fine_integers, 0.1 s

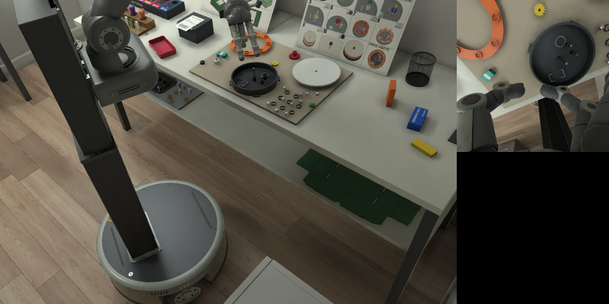R 539 136 987, 0 -2 -100, -13 -99 3, 25, tips 0 -26 158, 30 124 157, 0 23 159, -30 124 157. Base. Camera -29 -1152 1847, 24 65 -72, 90 -43 -9
53943,13600,98666,31095,-2091,-48,2487,0,-2559,15763,3034,12386,15729,0,2258,15950,-3034,12385,15731,0,0,0

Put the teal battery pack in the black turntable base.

53237,18641,95980,30330,-6251,-163,2658,0,-2600,15795,3034,12459,15644,0,2393,15992,-3034,12458,15646,0,0,-1
